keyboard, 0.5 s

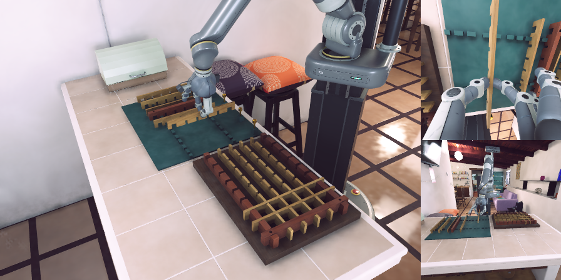R -73 667 1139, -10 98 18, -43 -20 88, 2, tips 0 -14 175, 30 99 174, 0 11 177, -30 96 176. Base. Camera 794, -4 58 81, 100 6 0

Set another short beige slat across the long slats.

> d63 s97 k1 l1 x2 index 0 -3 1
